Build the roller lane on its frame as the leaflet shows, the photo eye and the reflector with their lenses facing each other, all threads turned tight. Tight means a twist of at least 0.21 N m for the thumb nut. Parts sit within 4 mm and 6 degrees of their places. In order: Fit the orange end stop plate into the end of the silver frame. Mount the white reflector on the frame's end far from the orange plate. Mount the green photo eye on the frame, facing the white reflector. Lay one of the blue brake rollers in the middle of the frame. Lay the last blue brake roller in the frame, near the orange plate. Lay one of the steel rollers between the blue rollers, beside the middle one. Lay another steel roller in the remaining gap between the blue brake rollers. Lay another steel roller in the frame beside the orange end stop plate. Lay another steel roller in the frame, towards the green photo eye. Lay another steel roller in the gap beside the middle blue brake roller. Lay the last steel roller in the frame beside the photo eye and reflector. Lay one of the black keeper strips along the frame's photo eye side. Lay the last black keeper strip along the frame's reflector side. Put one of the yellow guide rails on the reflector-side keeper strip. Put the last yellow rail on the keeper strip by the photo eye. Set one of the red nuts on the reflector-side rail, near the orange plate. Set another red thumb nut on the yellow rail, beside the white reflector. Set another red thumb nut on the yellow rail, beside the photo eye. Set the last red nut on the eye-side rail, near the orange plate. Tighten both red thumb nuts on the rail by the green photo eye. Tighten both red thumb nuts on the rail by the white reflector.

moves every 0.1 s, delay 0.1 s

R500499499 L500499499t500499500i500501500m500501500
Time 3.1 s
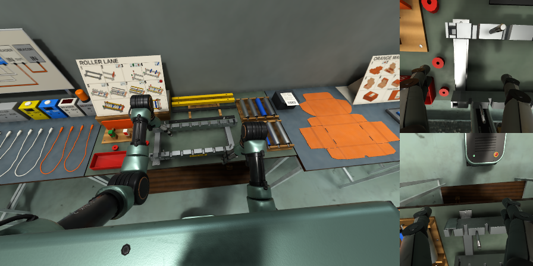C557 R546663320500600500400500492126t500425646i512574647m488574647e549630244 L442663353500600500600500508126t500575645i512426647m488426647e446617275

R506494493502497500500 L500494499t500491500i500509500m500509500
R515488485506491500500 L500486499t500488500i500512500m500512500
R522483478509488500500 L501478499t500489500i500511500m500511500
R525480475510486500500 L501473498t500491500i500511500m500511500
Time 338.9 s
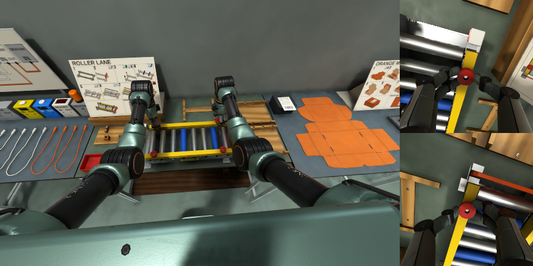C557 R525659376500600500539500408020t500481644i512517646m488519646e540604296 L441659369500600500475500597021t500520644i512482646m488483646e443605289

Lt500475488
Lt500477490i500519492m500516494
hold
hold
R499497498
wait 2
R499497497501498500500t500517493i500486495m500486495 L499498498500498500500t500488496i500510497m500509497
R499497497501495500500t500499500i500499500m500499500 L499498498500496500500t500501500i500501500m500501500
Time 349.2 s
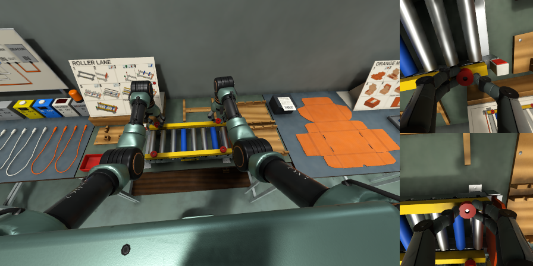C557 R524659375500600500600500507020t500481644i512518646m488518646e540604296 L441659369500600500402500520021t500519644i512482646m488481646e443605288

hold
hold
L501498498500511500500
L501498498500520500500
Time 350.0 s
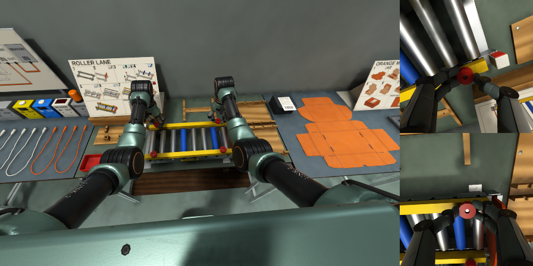C557 R524659375500600500600500507020t500481644i512517646m488518646e540604295 L441659369500600500407500537020t500519644i512481646m488483646e443604288

L500498496500510501500
L500498496500518500500
L499498496500514500500m500522489
hold
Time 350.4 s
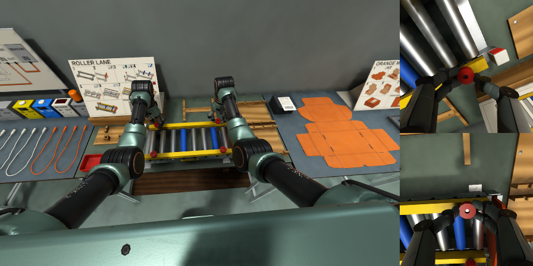C557 R524659375500600500600500507020t500481644i512517646m488518646e540604295 L441659369500600500413500549019t500519644i512480646m488485645e443604288

Lt500469484m500520491
hold
Rt500523489i500481492m500480492 Lt500476489i500522491m500515493
R501496497500501500500t500508497i500493498m500493498 L499497496t500491497i500508498m500505498
R501496497500500500500t500499500i500501500m500501500 L500497497t500501500i500499500m500499500
Rt500498500i500502500m500502500 Lt500502500i500498500m500498500
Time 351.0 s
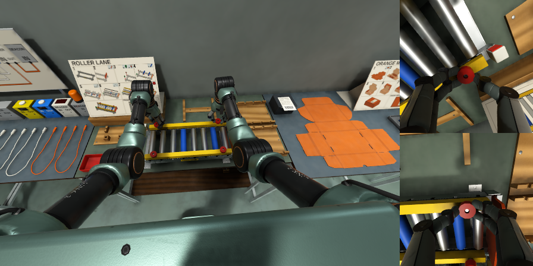C557 R524659375500600500600500507021t500480644i512518646m488519646e540604295 L441659369500600500415500553021t500520645i512479647m488485646e443604288

R500497497t500498500i500503500m500503500 L500498497t500503500i500497500m500497500
Rt500497500i500504500m500504500 Lt500503500i500497500m500496500
R500495497t500487500i500514500m500513500 L500495498501500500500t500513500i500489500m500484500
R502482497t500484500i500521499m500516500 L500482498502500500500t500518500i500485500m500479500
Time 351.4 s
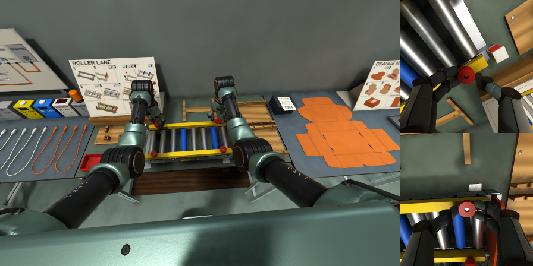C557 R524658375500600500600500507029t500477645i512522646m488523646e540604296 L441659370500600500415500553028t500524645i512476647m488481646e443604289

R504470495501499500500t500487501i500516500 L500470496504502500500t500514501m500483501
R513472487502498500500t500493501i500508500 L498471487507504501500t500507500
R521483477502498500500i500501500 L495479476509505502500i500497500
R527490471503498500500i500499500 L493484468510505502500m500499500
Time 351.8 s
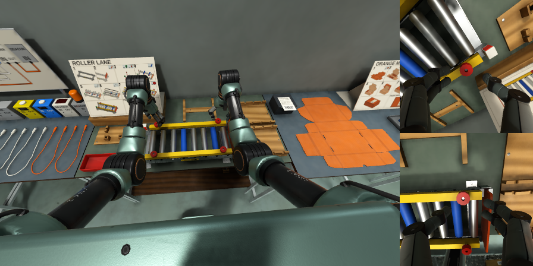C557 R528649371500600502600500508059t500462646i512539646m488537646e540606294 L441649366499600508417495556059t500539646i512462647m488463647e444608285

R529494467505498500500 L492488462511506502500
R530498465506498500500 L490491457512507502500
R531500460508497500500 L488492451513507503500
R530500456509497500500 L488492449514507504500
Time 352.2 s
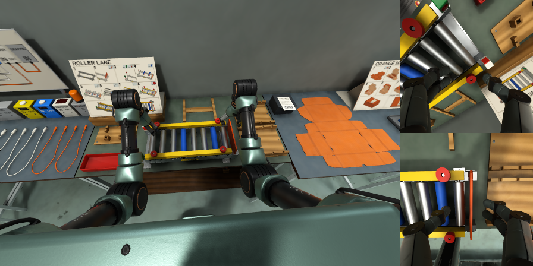C557 R540647358499599511599500511059t500461646i512539646m488537646e546618281 L437644351498597526423482562060t500539645i512462647m488462647e445621267

R528500451508497500500 L488491447514507504500
R527499450505497500500 L487490447514507504500
R523499450503497500500 L488491451514507505500
R521500449503497500500 L488493453513507505500
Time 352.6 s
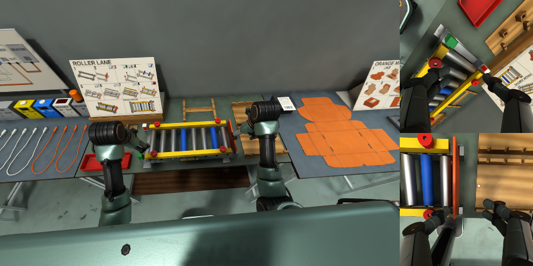C557 R552647338498598521599499516059t500461646i512538646m488537646e558629260 L431640330496589546431464563060t500539645i512462647m488462647e440631240

R517500450501498499500 L489493458512506505500
R513499453499498499500 L492494468509504503500
R507499468 L496497483505502501500
R503500487499499500500 L499499496501501500500
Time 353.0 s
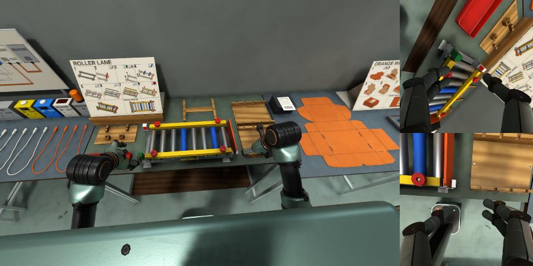C556 R559647319498597523598497519059t500461646i512538646m488537646e576629241 L427637315495580560439450561060t500539645i512462647m488462647e422627212

hold
hold
hold
hold
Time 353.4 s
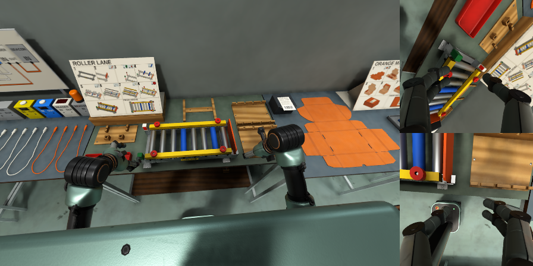C557 R559647317498597522598497520059t500461646i512538646m488537646e579628236 L427637314495580560439450562060t500539645i512462647m488462647e419625209

L500499497
R500500498 L500500497
hold
hold
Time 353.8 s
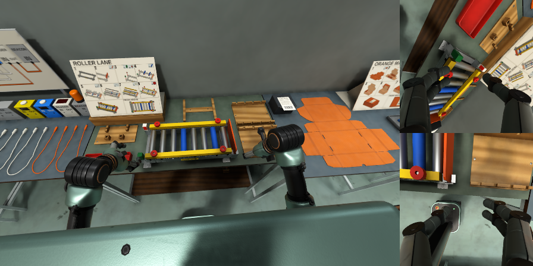C556 R559647317498597522598497520059t500461646i512538646m488537646e579629237 L427637314495580560439450562060t500539645i512462647m488462647e419625209

hold
hold
R497500518498498500500t500507500i500493500m500494500
R493501537497497499500t500512500i500488500m500488500
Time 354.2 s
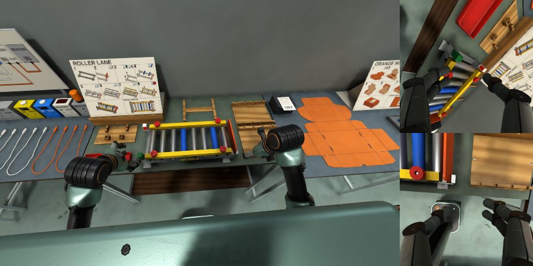C557 R559647318498598522598497520059t500461646i512538646m488537646e579629237 L427637314495580560439450562060t500539645i512462647m488462647e419625209

R490502549498496500500i500488500
R489502552499496501500t500509498i500493499m500493499 L499500501
R485502549498496500500t500503500i500498500m500498500
R479501547497496499500t500509498i500494499m500494499
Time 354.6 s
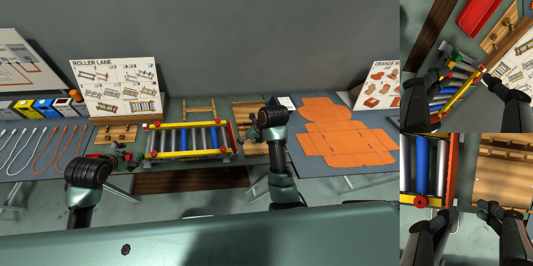C557 R555648338496598518597499526036t500474645i512527646m488526646e568629255 L427637314495580560439450562060t500539645i512462647m488462647e419625208

R474501545494496498500t500519494i500486497m500486497
R472501544493496497500t500503499i500497500m500497500
R470501542493496497500t500493502i500503501m500504501
R469502538495496498500
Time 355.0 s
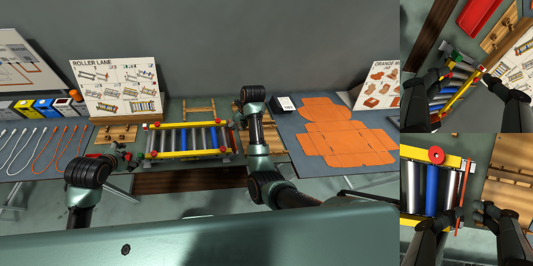C557 R544650358499600508595499532018t500484642i512519645m488519645e553622277 L427637314495580560439450562060t500539645i512462647m488462647e419625209

R470502531497496499500t500492502m500505501
R472501525498497500500
R476500519498498500500
R479500516498498500500
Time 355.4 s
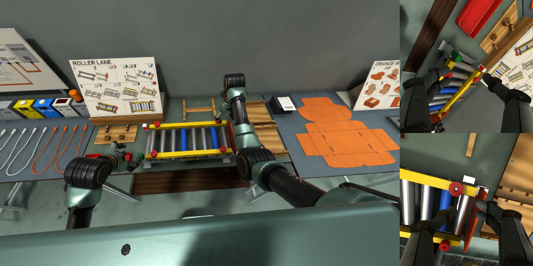C557 R531651371500600502593500537034t500474645i512525646m488525646e543610291 L427637314495580560439450562060t500539645i512462647m488462647e419625208

R484501513
R489502509500499500500
R495501504
hold
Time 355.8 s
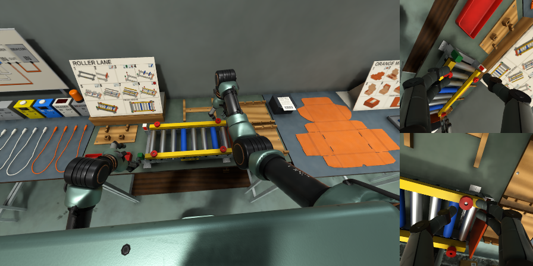C557 R525652376500600500592500539035t500473645i512525646m488525646e540602298 L427637314495580560439450562060t500539645i512462647m488462647e419625208

hold
hold
hold
hold
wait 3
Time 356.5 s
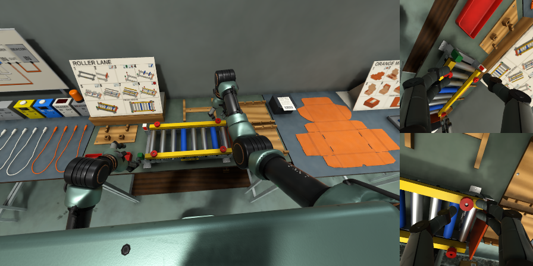C557 R525652376500600500592500539035t500473645i512525646m488525646e540602298 L427637314495580560439450562060t500539645i512462647m488462647e419625208

R501499499
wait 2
R501506498
R500513497
R500517497
R500515498
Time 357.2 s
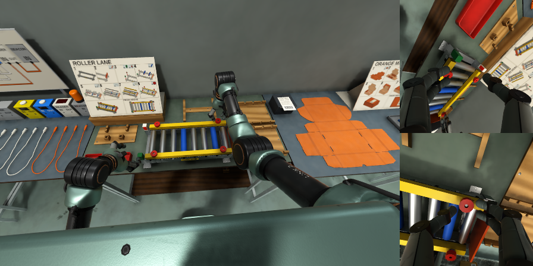C557 R525655376500600500592500539035t500473645i512525646m488525646e540603298 L427637314495580560439450562060t500539645i512462647m488462647e419625208

R501509498
hold
hold
hold
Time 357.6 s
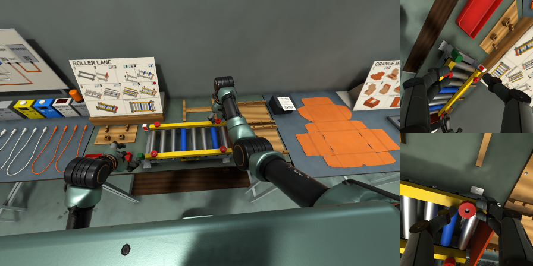C557 R525659376500600500592500539035t500473645i512525646m488525646e540603297 L427637314495580560439450562060t500539645i512462647m488462647e419625208

R500499499500501501500t500505500i500496500m500496500
R500499499500503501500
R501499500500505500500t500505500i500495500m500496500
R501499499500505500500t500505500i500496500m500496500
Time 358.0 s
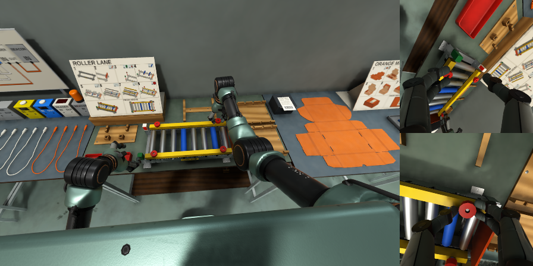C557 R524659376499600500593501536028t500477645i512522646m488522646e540603298 L427637314495580560439450562060t500539645i512462647m488462647e419625208

R501499499500505500500t500502500i500496500m500496500
R501499499500507500500t500501500i500500501m500499500
R501499499500516500500t500513495i500491497m500490497
R500499499500524500500t500526487i500481492m500481492
